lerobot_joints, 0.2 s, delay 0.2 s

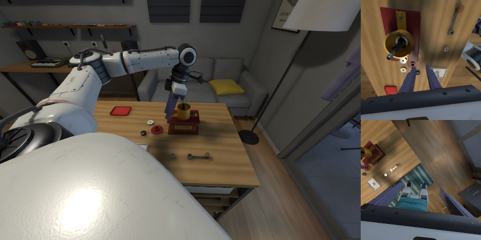R joints 153 10 -116 76 -28 99 -124, 370 -40 435, 0 0 -100, 0 -100 0, 128. L joints 99 67 -94 99 94 -112 -1, 383 422 154, -27 16 -95, -53 -85 1, 33. Torso joints 393. Base. Head 47 42. Camera 127 61 509, 51 54 -67, 73 -68 0
{"right_j1.pos": 153.3, "right_j2.pos": 9.9, "right_j3.pos": -116.3, "right_j4.pos": 75.9, "right_j5.pos": -28.4, "right_j6.pos": 99.0, "right_j7.pos": -124.4, "right_grip.pos": 100, "left_j1.pos": 99.0, "left_j2.pos": 67.2, "left_j3.pos": -93.9, "left_j4.pos": 98.6, "left_j5.pos": 94.3, "left_j6.pos": -112.2, "left_j7.pos": -0.6, "left_grip.pos": 26, "t1.pos": 393.4, "forward.pos": 0.0, "left.pos": 0.0, "turn_left.pos": 0.0, "pan.pos": 47.0, "tilt.pos": 42.0}

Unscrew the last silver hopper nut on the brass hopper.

{"right_j1.pos": 153.3, "right_j2.pos": 9.8, "right_j3.pos": -116.3, "right_j4.pos": 75.8, "right_j5.pos": -28.4, "right_j6.pos": 99.0, "right_j7.pos": -124.4, "right_grip.pos": 100, "left_j1.pos": 100.8, "left_j2.pos": 74.4, "left_j3.pos": -89.4, "left_j4.pos": 99.7, "left_j5.pos": 89.9, "left_j6.pos": -103.7, "left_j7.pos": -57.2, "left_grip.pos": 24, "t1.pos": 393.4, "forward.pos": 0.0, "left.pos": 0.1, "turn_left.pos": 0.0, "pan.pos": 47.0, "tilt.pos": 42.0}
